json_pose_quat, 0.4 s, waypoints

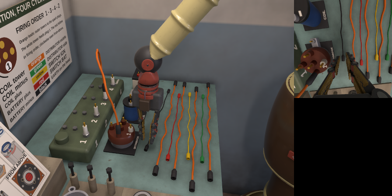R 535 -365 853, 4 3 -100, -60 80 0, 22. Base. Camera 969 184 1471, -51 -65 -55, -78 62 0
{"arm": {"position": [0.535, -0.365, 0.853], "rotation": [0.023, -0.314, 0.949, 0.009], "gripper": 0.022}, "base": [0.000, 0.000, 0.000]}

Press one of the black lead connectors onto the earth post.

{"arm": {"position": [0.535, -0.364, 0.845], "rotation": [0.025, -0.314, 0.949, 0.007]}}
